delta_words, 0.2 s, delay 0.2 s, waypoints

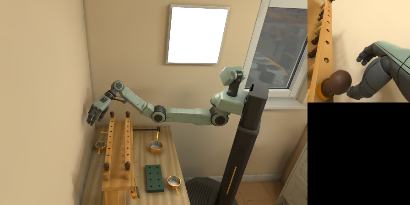R -324 830 1155, -42 88 -21, -33 -36 -87, 81, tips 20 6 148, 30 106 150, 8 106 150, -13 48 79. Base. Camera 1147, 3 51 86, 100 -5 0

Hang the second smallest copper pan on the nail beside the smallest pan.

R left 1 down 80 away 62 tipnear 3 cw 5 tipright 10 open 5t500497500i500502500m500502500r500500500 B500500500
